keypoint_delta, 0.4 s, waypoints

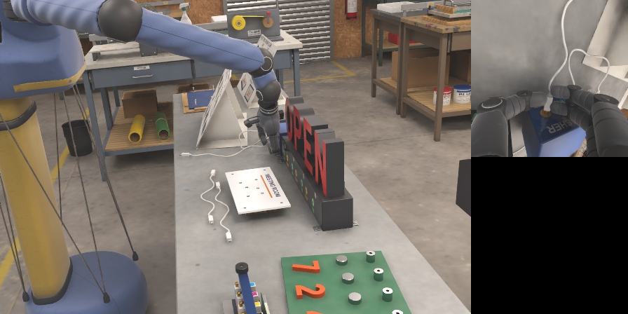R 68 636 1690, -1 87 50, -24 -49 84, 4, tips 0 -15 159, 15 11 159, -15 12 161. Base. Camera 673, -3 37 93, 100 8 0

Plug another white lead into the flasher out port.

R509500500498497504501502496t500517489i500488494m500485492 B500500500
